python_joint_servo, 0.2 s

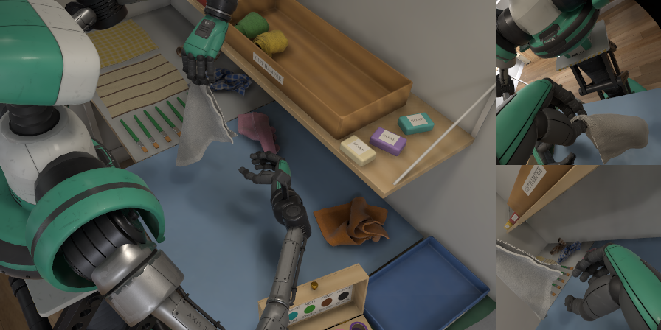R joints 27 56 -48 109 128 -31 2, 409 -39 249, -33 90 -29, 94 34 0, 31, tips 15 24 124, 21 70 125, 4 70 125, -13 70 122, -27 72 109. L joints 95 37 -73 90 132 -114 -90, 376 117 425, 0 1 -100, 93 37 0, 0, tips 17 -43 123, 21 -57 125, 4 -55 124, -12 -52 122, -27 -54 109. Torso joints 350. Base. Camera -26 -653 1092, 38 55 -75, 83 -56 1
right.servo_j([0.478, 0.975, -0.833, 1.896, 2.229, -0.546, 0.038])
right.gripper.move(0.031)
right.move_thumb(0.015, 0.024, 0.124)
right.move_index(0.021, 0.070, 0.125)
right.move_middle(0.004, 0.070, 0.125)
right.move_ring(-0.013, 0.070, 0.122)
right.move_little(-0.027, 0.072, 0.109)
left.servo_j([1.656, 0.642, -1.278, 1.564, 2.295, -1.985, -1.566])
left.gripper.move(0.000)
left.move_thumb(0.017, -0.043, 0.123)
left.move_index(0.021, -0.057, 0.125)
left.move_middle(0.004, -0.055, 0.124)
left.move_ring(-0.012, -0.052, 0.122)
left.move_little(-0.027, -0.054, 0.109)
torso.move(0.350)
base.move(0.000, 0.000, 0.000)

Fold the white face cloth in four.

right.move_little(-0.027, 0.071, 0.109)
left.move_thumb(0.016, -0.051, 0.120)
left.move_index(0.020, -0.051, 0.122)
left.move_middle(0.004, -0.054, 0.124)
